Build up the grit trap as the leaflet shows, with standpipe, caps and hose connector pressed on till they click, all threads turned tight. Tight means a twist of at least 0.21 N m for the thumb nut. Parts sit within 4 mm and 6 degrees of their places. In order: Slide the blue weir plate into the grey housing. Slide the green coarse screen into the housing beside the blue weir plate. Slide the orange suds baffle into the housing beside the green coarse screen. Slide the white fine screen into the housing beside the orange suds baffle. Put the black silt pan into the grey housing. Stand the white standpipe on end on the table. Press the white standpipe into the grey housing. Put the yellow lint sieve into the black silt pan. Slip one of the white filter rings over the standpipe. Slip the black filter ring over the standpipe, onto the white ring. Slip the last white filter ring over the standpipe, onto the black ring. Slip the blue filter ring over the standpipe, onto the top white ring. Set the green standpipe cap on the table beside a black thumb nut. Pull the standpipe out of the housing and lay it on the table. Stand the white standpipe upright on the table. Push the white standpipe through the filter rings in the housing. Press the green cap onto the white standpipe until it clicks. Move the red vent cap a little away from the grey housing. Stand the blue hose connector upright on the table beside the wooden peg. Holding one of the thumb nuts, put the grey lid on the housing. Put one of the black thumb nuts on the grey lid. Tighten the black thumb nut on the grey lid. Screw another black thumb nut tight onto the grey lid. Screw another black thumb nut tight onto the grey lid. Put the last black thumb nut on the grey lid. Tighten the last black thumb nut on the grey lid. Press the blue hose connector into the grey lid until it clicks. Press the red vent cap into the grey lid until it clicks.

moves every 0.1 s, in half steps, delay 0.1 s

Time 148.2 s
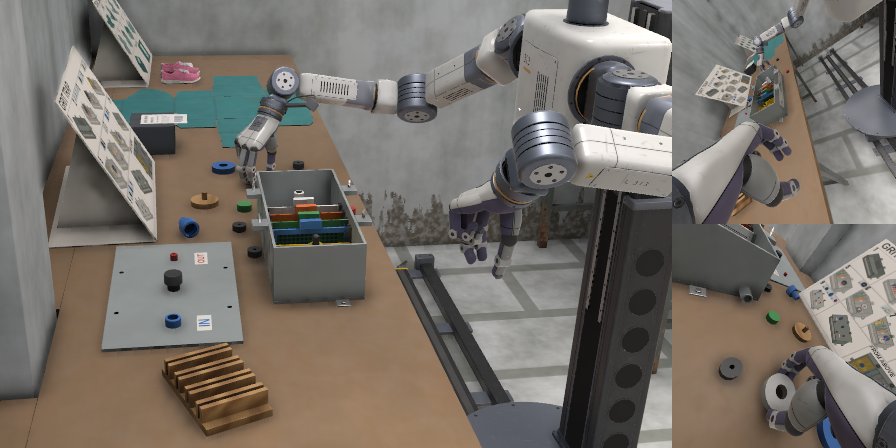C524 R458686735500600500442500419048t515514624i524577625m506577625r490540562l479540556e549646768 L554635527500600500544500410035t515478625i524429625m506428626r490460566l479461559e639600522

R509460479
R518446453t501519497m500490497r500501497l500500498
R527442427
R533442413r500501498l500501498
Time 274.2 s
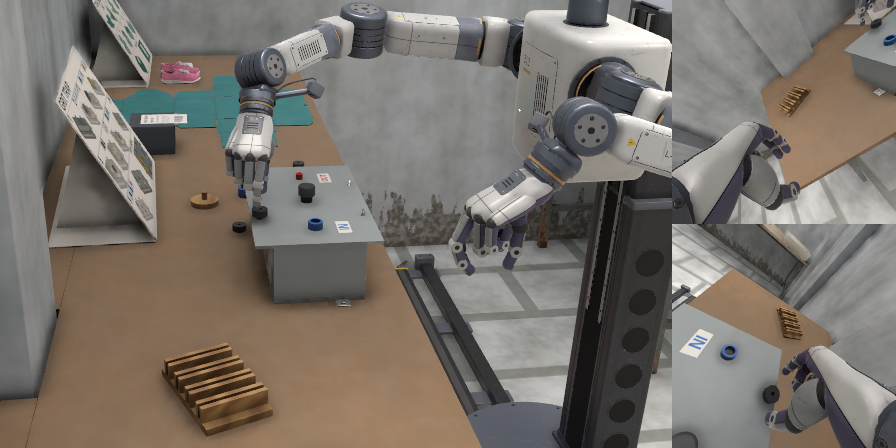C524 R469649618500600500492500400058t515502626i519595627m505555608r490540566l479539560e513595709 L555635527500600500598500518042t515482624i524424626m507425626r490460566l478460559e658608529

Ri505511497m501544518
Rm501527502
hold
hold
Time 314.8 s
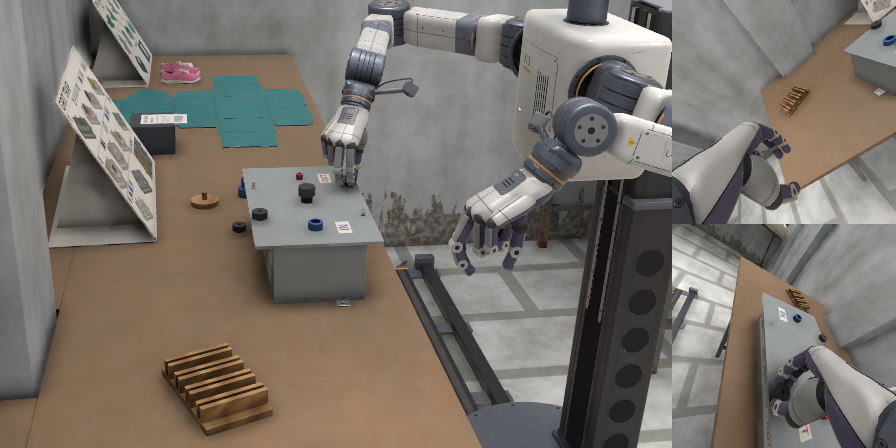C524 R509657662500600500462499407019t515528624i524561625m505562625r490540559l479540553e530601766 L555635527500600500598500518042t515482624i524424626m507425626r490460566l478460559e659607529

R498500501500554500500t503524492m500487495l500501498
R498500501498556501500t504526490i498487495m500485493r499501499
R498500501498558501500t504524492i498489496m500487495l500501499e482502473
R498500501500558500500t504522493r499502499
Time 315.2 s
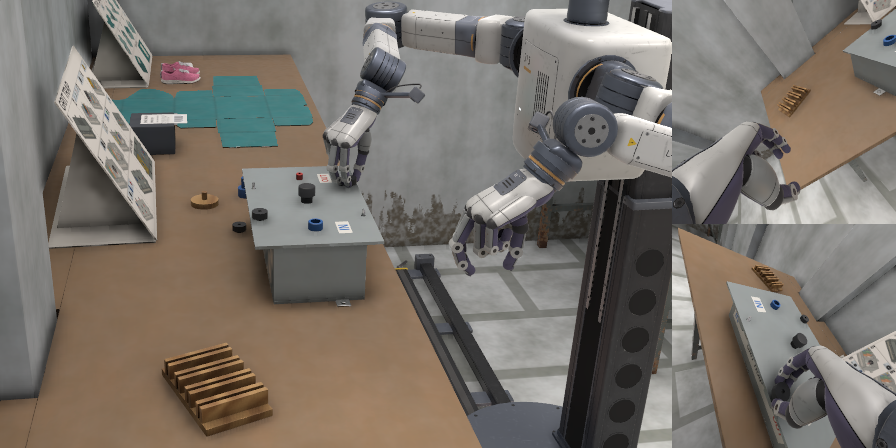C524 R509657662499600499430499429018t514529624i524561625m506563626r490541557l479541551e528603764 L555635527500600500598500518042t515482624i524424626m507425626r490460566l478460559e659607529

R498500501502558499500t505523492m499486494
R498500501502556499500t505526490i498487495m499484493
R498500501500556500500t506530488i498486495m499483492
R500500503500558500500t507531488i497485495m499482492
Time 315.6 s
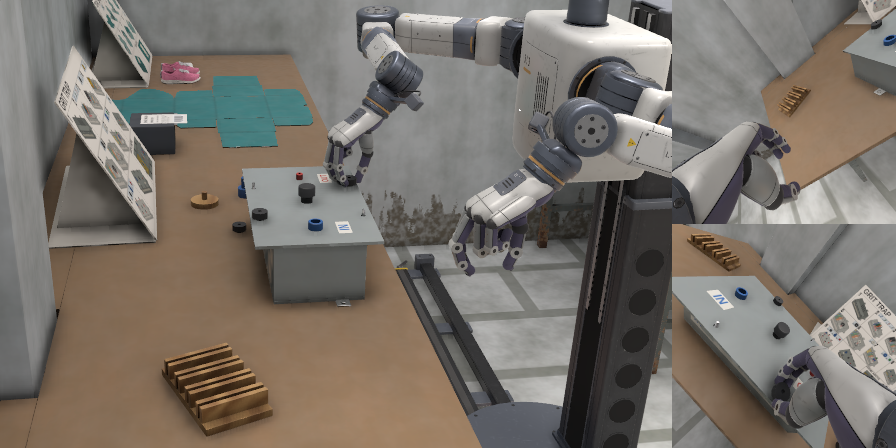C524 R509657662500600499405499469018t513529624i524560625m507564626r490543556l478542551e522604753 L555635527500600500598500518042t515482624i524424626m507425626r490460566l478460559e658607529

R500500503500558500500i497486495e475500440
R500500503503556500500t509531487
R500500503502556499500e479496442
R503500503502554499500e481486445
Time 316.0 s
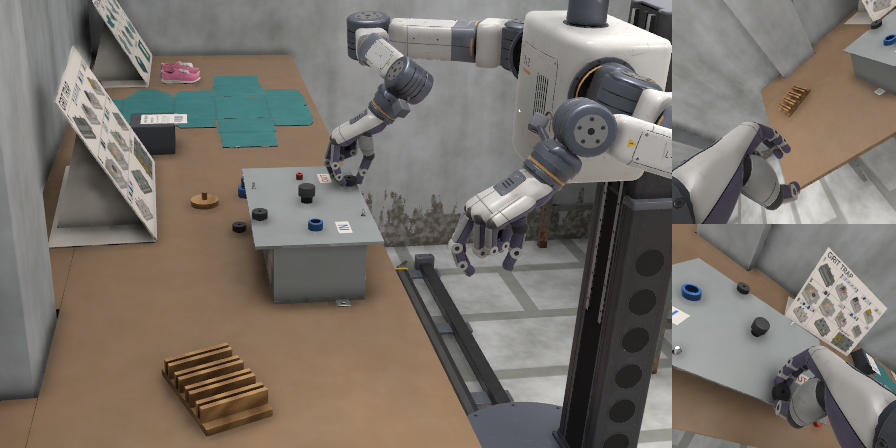C524 R509657662499600499400499510017t510529624i525559625m506564626r490543556l478542551e517605741 L555635527500600500598500518042t515482624i524424626m507425626r490460566l478460559e658607529

R503500503502542499500t512531487m499481491e488476455 Le500502500
R500500503502528499500e491480471
R500498503500522500500t515530488e496486477
R500498503500520500500e496484483
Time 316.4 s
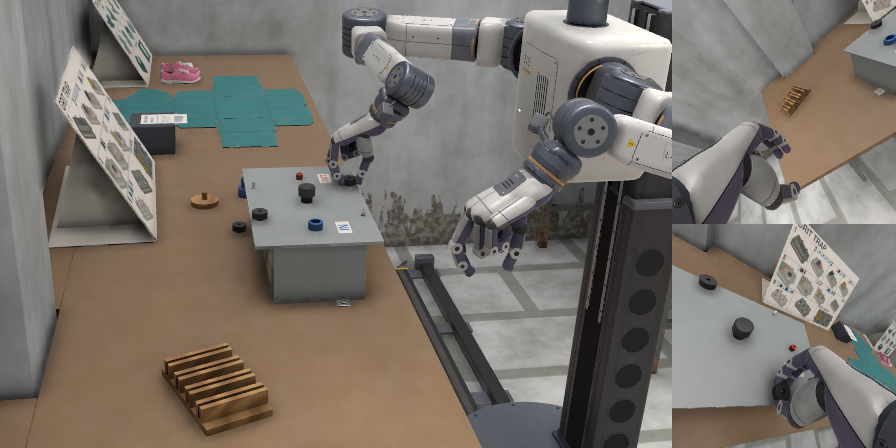C524 R509657662499600500405499531016t509530623i525559625m506564626r490543556l478542551e515601735 L555635527500600500598500518042t515482624i524424626m507425626r490460566l478460559e658608529

R501500504502520499500t516530487e496482483
R501500504502520499500
R501500504500520500500t517531487i496486494m499480491e497486487
R501500502500498500500e500500503 L501498502
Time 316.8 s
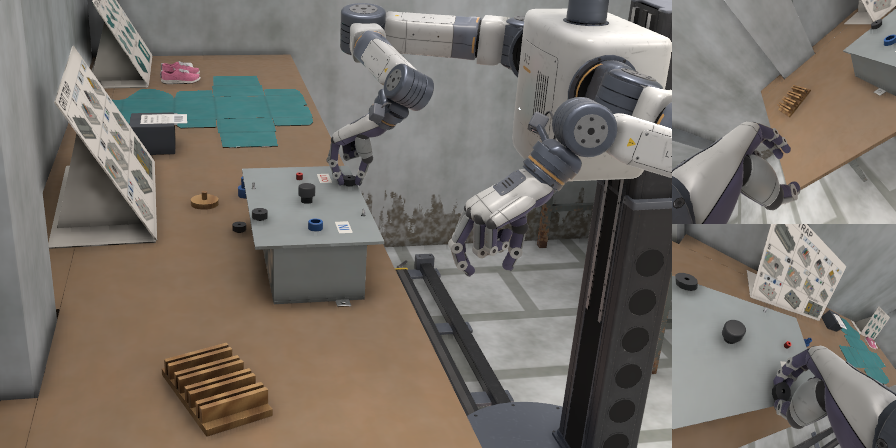C524 R509657662499600500411499546016t510530623i526559625m507564626r490543556l478542551e514598730 L555635527500600500598500518042t515482624i524424626m507425626r490460566l478460559e659607529

hold
Rt517531486i495486494m498479490 L500498503
hold
hold
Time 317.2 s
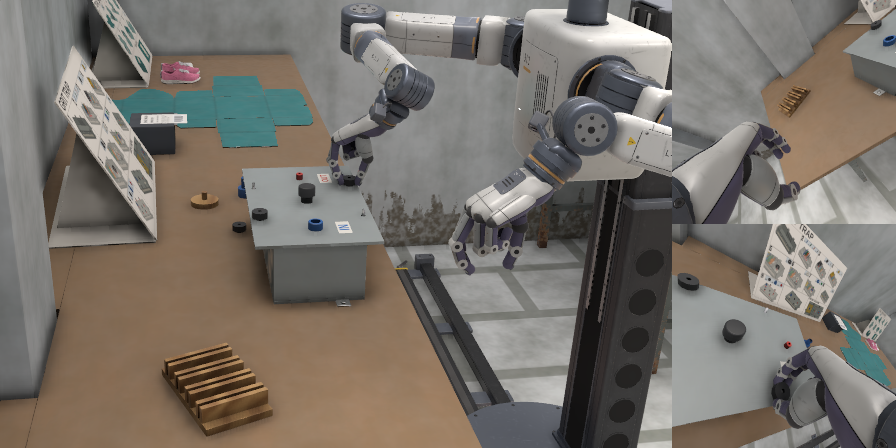C524 R509657662499600501409498541017t513530624i525560625m508564626r490543556l478542551e514599731 L555635527500600500598500518042t515482624i524424626m507425626r490460566l478460559e658607529

Rt513524491i497489496m497484493
Rt504509498i499496499m499494498e500492497
Rt499499500i500501500m501501500
Rt500497500i500503500m501503500e500488497
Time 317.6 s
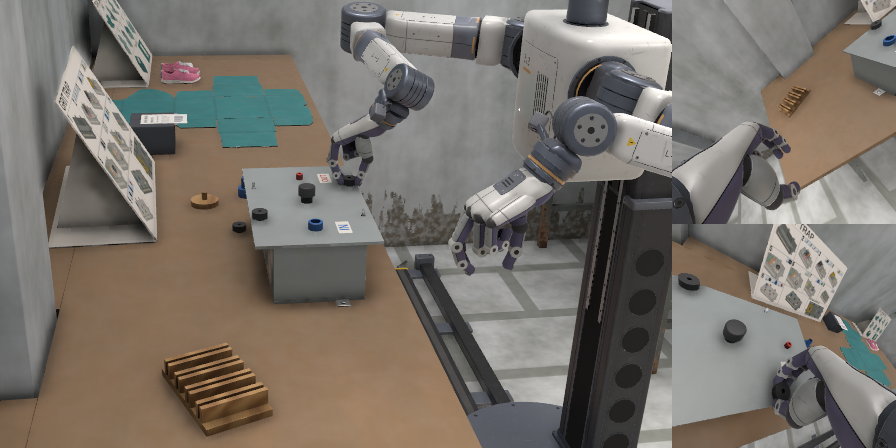C524 R509657662499600500409499541019t512529624i526560625m507565627r490543556l478542551e514597731 L555635527500600500598500518042t515482624i524424626m507425626r490460566l478460559e658608529

Rt501495500i500505500m501504500
R500500500t502487500i500515500m500512499r500500503l500499504
Rt502490500i499516499m499510499r500499504l500499503
Rt502495500i498510500m498506499r500498507l501498506
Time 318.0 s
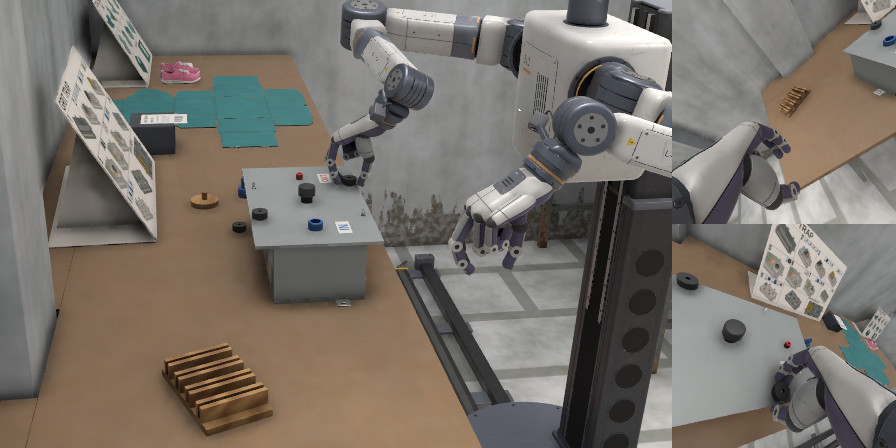C524 R509657662499600500409499542042t514518624i526574625m508575626r490542559l478541554e514596731 L555635527500600500598500518042t515482624i524424626m507425626r490460566l478460559e658608529

Ri498502500r500499504l500499503
Rm499499500r500501503l500500503
Ri500498500m500499500r500500502l500500502
Ri500499500r500500502
R500498500e500484500
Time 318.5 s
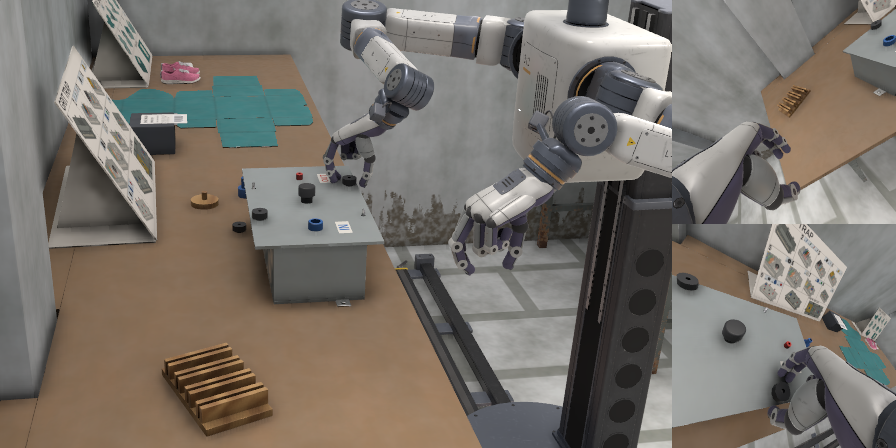C524 R509657662499600500409499542043t515518624i524576625m506576625r490542563l478540558e514596731 L555635527500600500598500518042t515482624i524424626m507425626r490460566l478460559e658608529

Rr500499501l501500501e500478500
Rr500499501e500478497
Re500482497
Rr500500501e502480496
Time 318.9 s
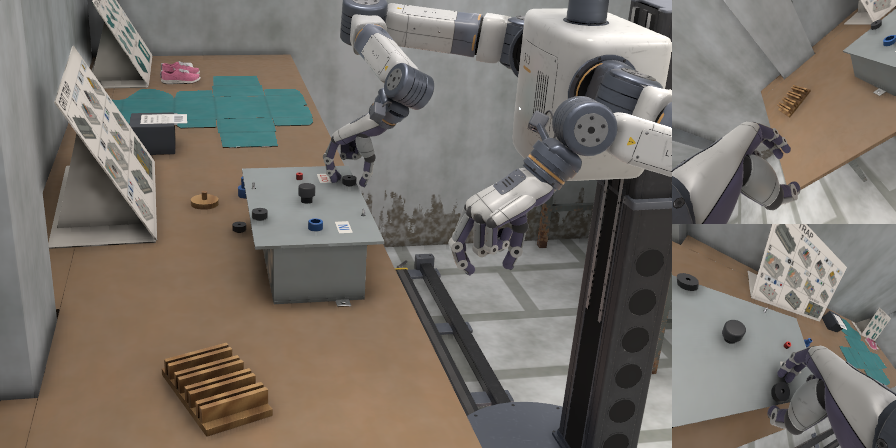C524 R509657662499600500409499542043t515518624i524576625m506576625r490541565l479539559e514593730 L555635527500600500598500518042t515482624i524424626m507425626r490460566l478460559e659607529

hold
hold
hold
hold
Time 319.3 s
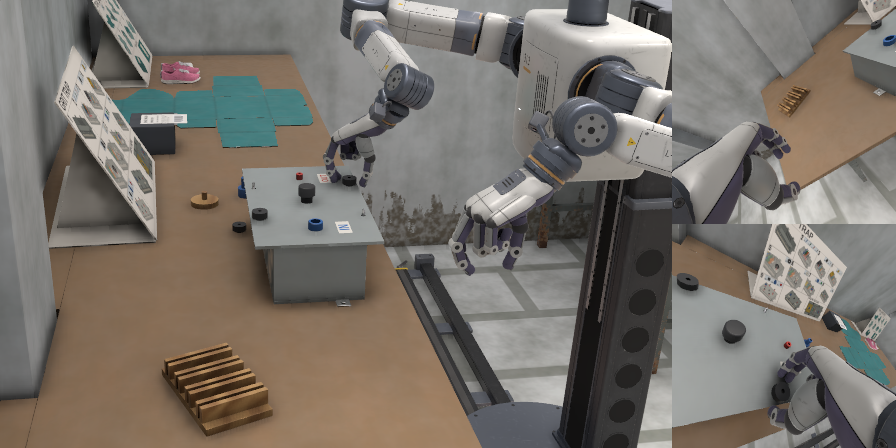C524 R509657662499600500409499542043t515518624i524576625m506576625r490541566l479540559e515590730 L555635527500600500598500518042t515482624i524424626m507425626r490460566l478460559e658607529

R498478504500498500500t500499500i500501500m500501500e505470506
R494458511500494500500e513442515
R482456537500486500500e521454561
R467468568499474498500e536476606
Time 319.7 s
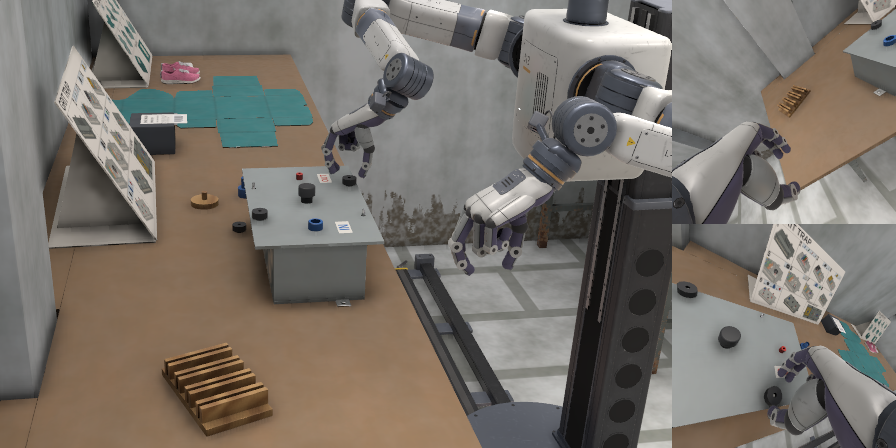C524 R508651663499600500408499539044t515517624i524576625m506576625r490541566l479540559e516584731 L555635527500600500598500518042t515482624i524424626m507425626r490460566l478460559e658607529

R456488590499466498500e550502634
R453506596500464500500e559526636
R453524593500466500500e567536624
R455534589500466500500
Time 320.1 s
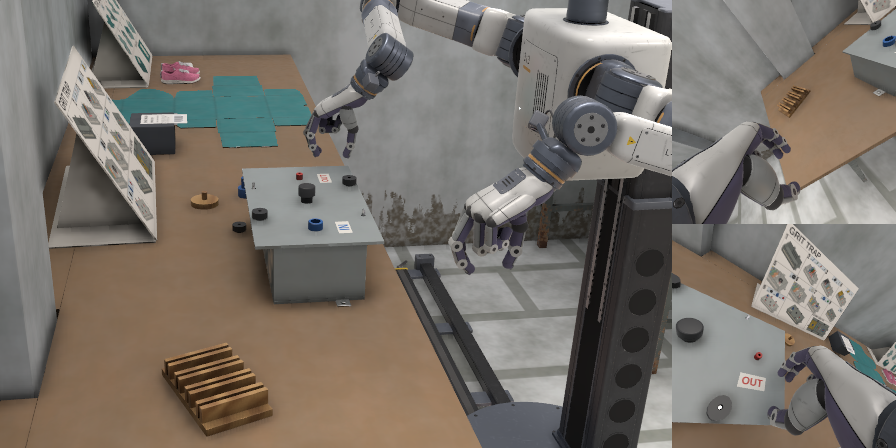C524 R498650682500600500401500515044t515517624i524576625m506577625r490541566l479540559e526584757 L555635528500600500598500518042t515482624i524424626m507425626r490460566l478460559e659607529

R457542588500466500500
R457546588500466500500
R455548589500466500500
R457546588500468500500e567520556
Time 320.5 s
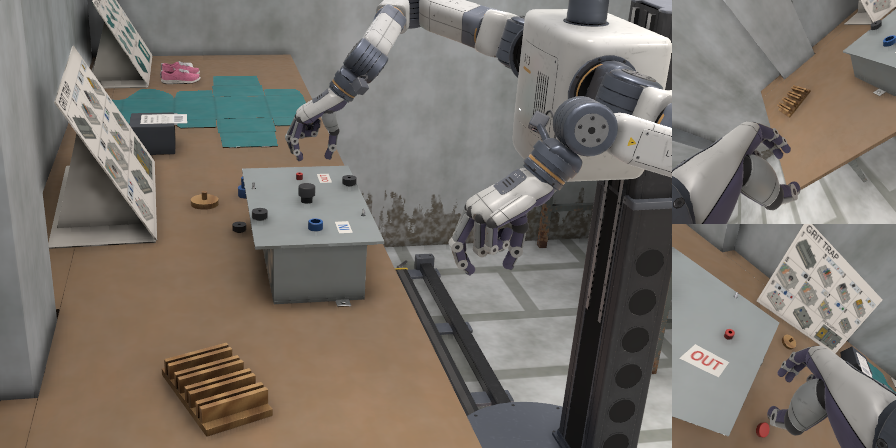C524 R489659701500600500401500490044t515517624i524576625m506577625r490541566l479540559e542592778 L555635527500600500598500518042t515482624i524424626m507425626r490460566l478460559e659607529

R455546586500468500500
R457548585500468500500
R463556574500472500500
R470558557498478501500
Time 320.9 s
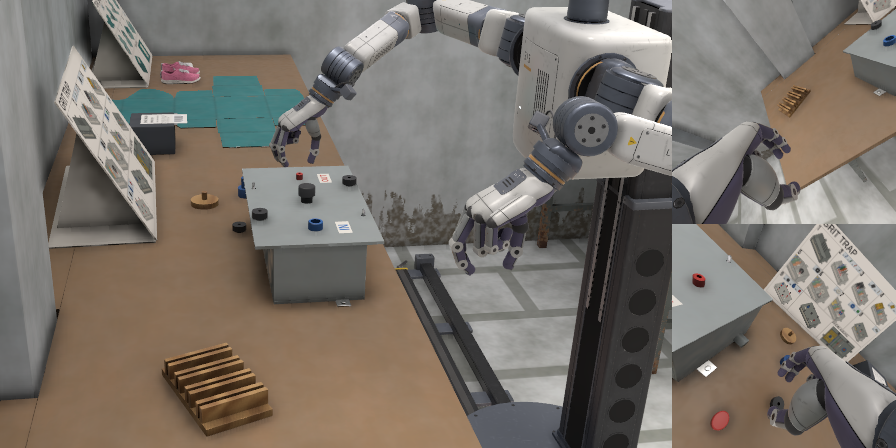C524 R479671721501600500407501464045t515517624i524577625m506577625r490541566l479540559e555597788 L555635527500600500598500518042t515482624i524424626m507425626r490460566l478460559e659606529

R482554534500486500500
R493540514
R498522501
hold
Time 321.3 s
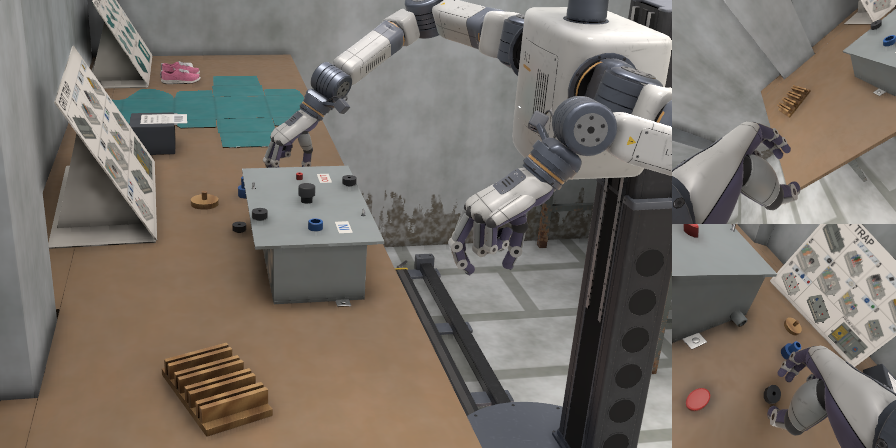C524 R477680726501600500409501459045t515517624i524577625m506577625r490541566l479540559e554599788 L555635527500600500598500518042t515482624i524424626m507425626r490460566l478460559e659606529

R500500500
hold
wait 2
R500510500500498503500t500505500i500495500m500495500
R500522500
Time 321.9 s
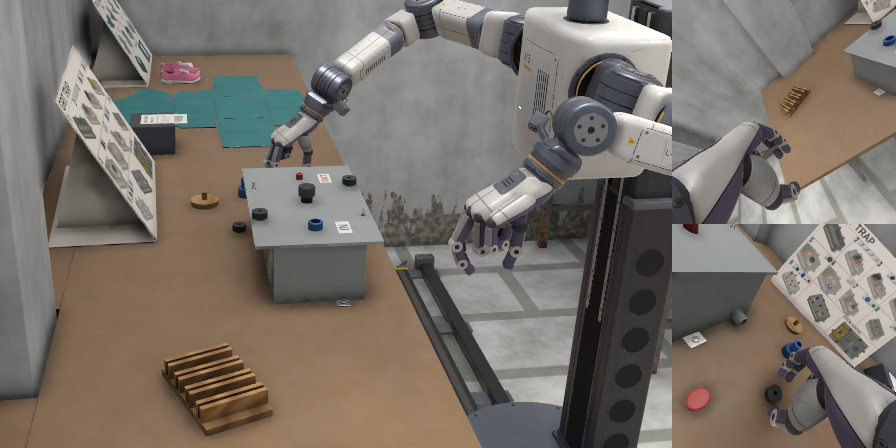C524 R476680726501600500409501459044t515517624i524576625m506577625r490541566l479540559e554600788 L555635527500600500598500518042t515482624i524424626m507425626r490460566l478460559e659606529

R500528500i500495500m500495500
R500524500t500503500i500495500m500495500
R500516500t500503500i500495500m500495500
R500506500i500495500m500495500
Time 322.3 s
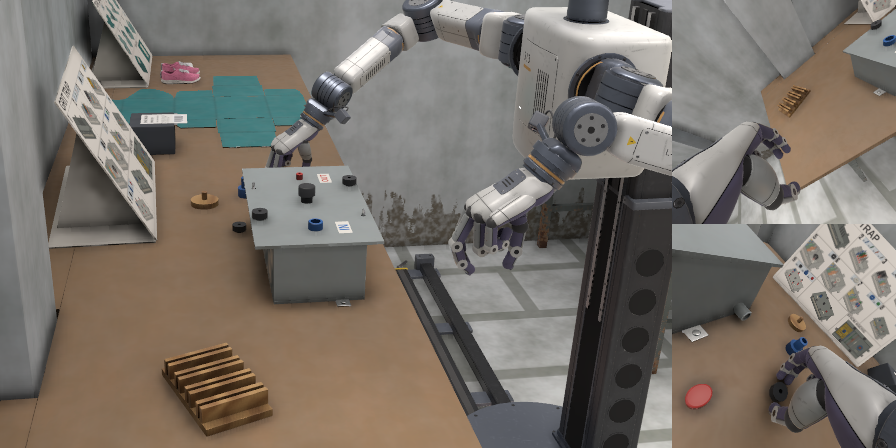C524 R476685726500600500409500458032t515522624i524569625m506569625r490541566l479540559e553601787 L555635527500600500598500518042t515482624i524424626m507425626r490460566l478460559e659606529

Rt500503500i500495500m500495500
Rt500503500i500495500m500495500
Rt500504500i500495500m500495500
Rt500501500i500495500m500495500
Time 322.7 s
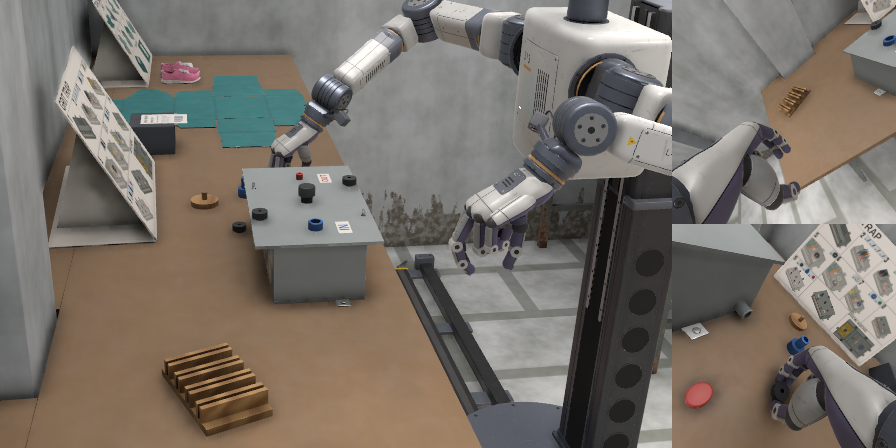C524 R476686726500600500409500458023t515525624i524564625m506564626r490541566l479540559e553601787 L555635527500600500598500518042t515482624i524424626m507425626r490460566l478460559e659606529

Rt500503499i499499499m500498499
Rt501509498i499497499m500497498r500500498l500500499
Rt501516496i499495498m500495497r500500497l500500497
Rt501516496i499493498m499494497l501500497
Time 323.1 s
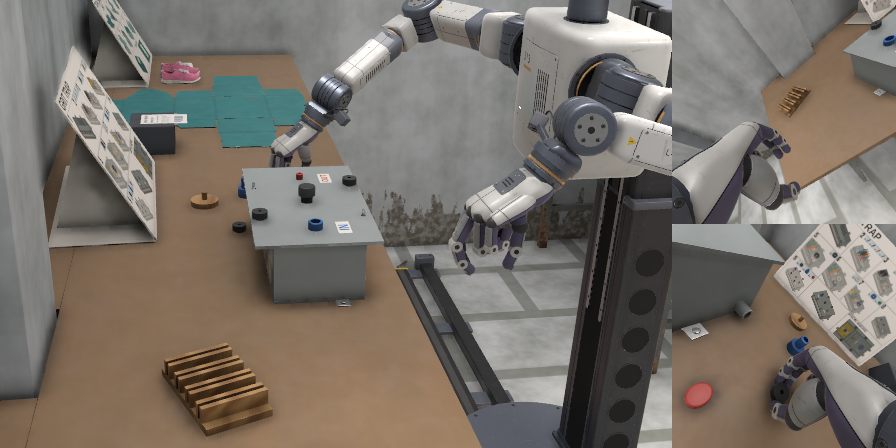C524 R476686726500600500409500458022t515525624i524562625m506562625r490541566l479540559e553601787 L555635527500600500598500518042t515482624i524424626m507425626r490460566l478460559e659606529

Rt501515496i499492497m499492497r500500497
Ri499491497r500500497l501501498
R502496499t500510498i499494498m500495498l500500498
R503480495500498500500r500500497l500500498
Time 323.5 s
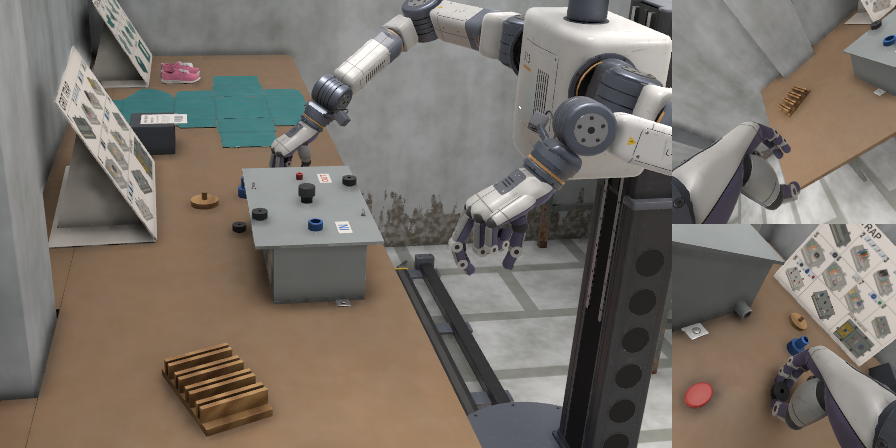C524 R476686726500600500409500458020t515527624i524562625m506561625r490540561l479540555e553601787 L555635527500600500598500518042t515482624i524424626m507425626r490460566l478460559e659606529

R505458485500494500500l500500498e505482503 Le499500498
R513438463500486500500i499495499r500501497l500501498
R521426442500480500500
R526422432500476500500
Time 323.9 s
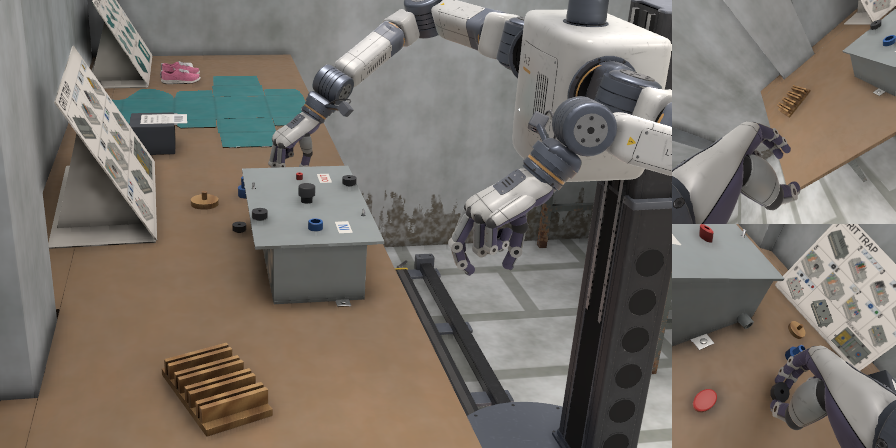C524 R478678722500600500411500453020t515526624i524562625m506562625r490540559l479540553e554598788 L555635527500600500598500518042t515482624i524424626m507425626r490460566l478460559e659606529

R528424428500472500500t501512497i499494498r500501498l500501498
R528428426500472500500
R528432423500472500500r500501499e475468480
R530440419500468500500t501511498r499502499
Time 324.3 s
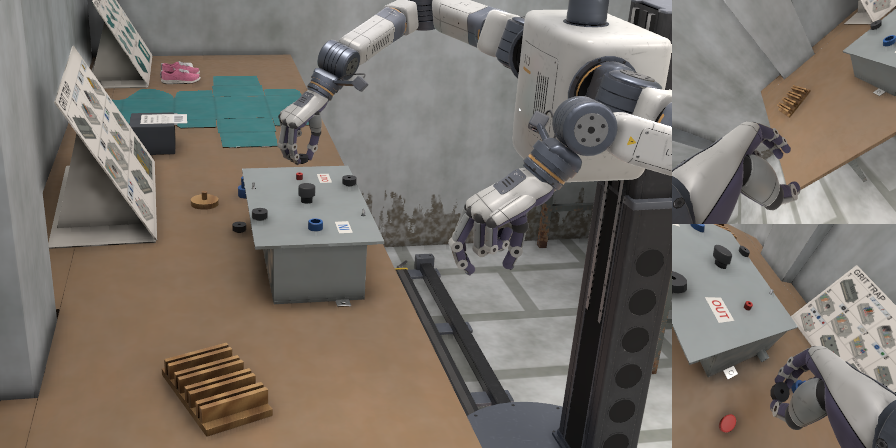C524 R484659705499600500424499435020t515527624i524562625m506562625r490542556l478542551e550592785 L555635527500600500598500518042t515482624i524424626m507425626r490460566l478460559e659606529

R535450412499466498500t501512497
R537464408499466498500
R537472405500464500500t501513497
R536484401500462500500i499493498m500494498e446480446
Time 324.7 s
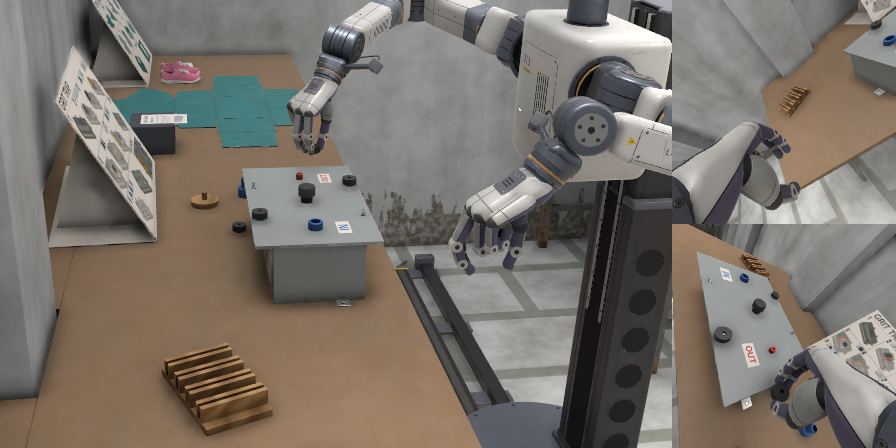C524 R491650688499600500440499420020t515527624i524562625m506562625r489543556l478542551e544588780 L555635527500600500598500518042t515482624i524424626m507425626r490460566l478460559e659606529

R536494401499464498500t501514496e445480439 Le497506500
R537498402499464498500e447486435
R539500401500462500500e447492429
R539500401500462500500t501510497i499494498m500495498e448498421
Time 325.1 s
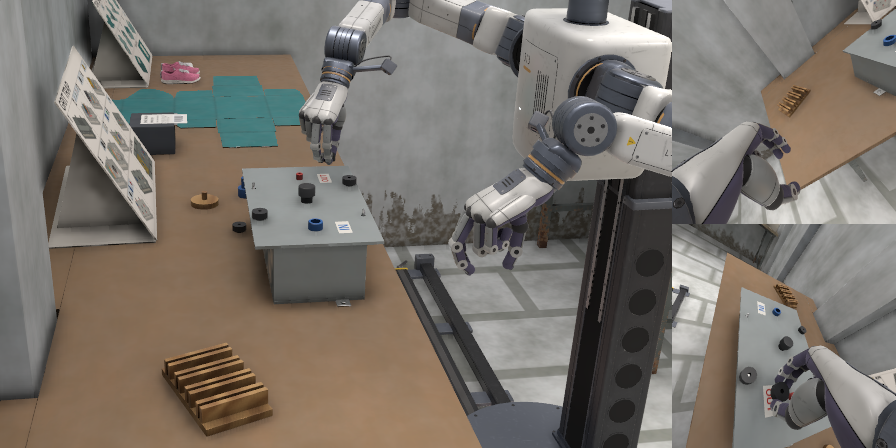C524 R499648667500600500464500407020t515527624i524562625m506562625r489543556l478542551e532584767 L555635527500600500598500518042t515482624i524424626m507425626r490460566l478460559e658607529

R539500401499464498500t501510498e452502420
R539500401497464500500e457504416
R537500402498464501500
R537498405500464500500t501512497
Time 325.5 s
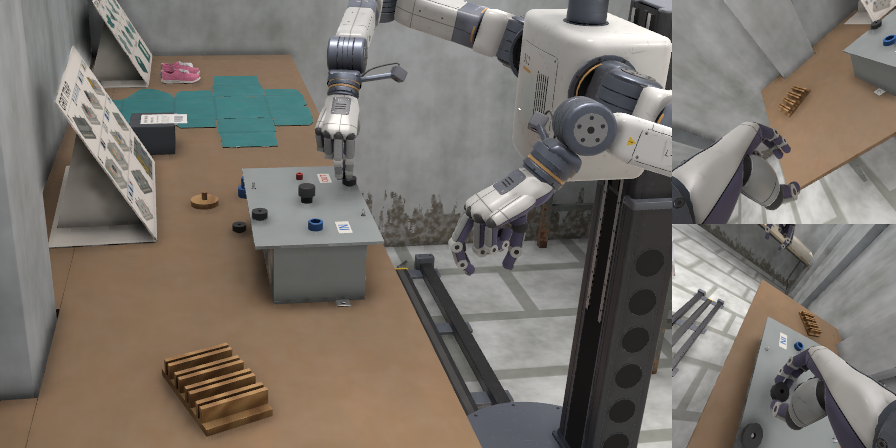C524 R507648645500600500491500400021t515526624i524562625m506562625r489543556l478542551e522584749 L555635527500600500598500518042t515482624i524424626m507425626r490460566l478460559e658607529

R533500416500468500500t501514497m500494498
R525506437498476501500t502515496i499493498
R514510461497486500500t502516496m499493497
R507506483499494498500i498492498
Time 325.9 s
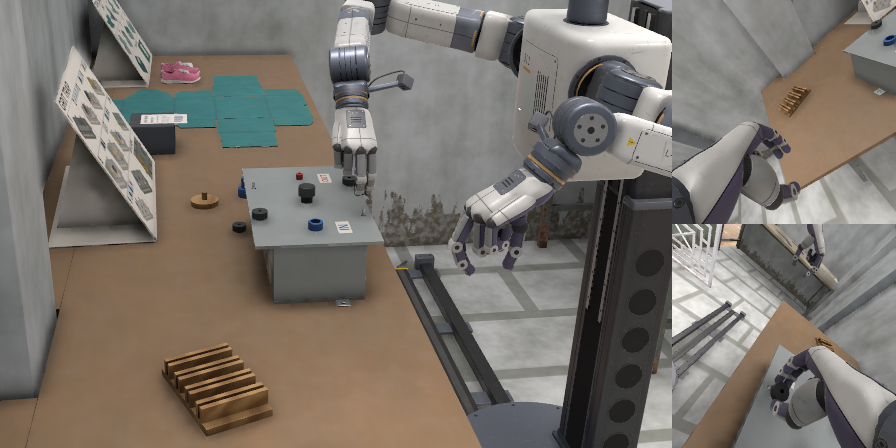C524 R515649626499600500515500401020t515527624i524562625m507562625r489543556l478542551e515589730 L555635527500600500598500518042t515482624i524424626m507425626r490460566l478460559e658607529

Rt501510498i499494499m500495498e499496493
Ri499494498
hold
Rt501511497
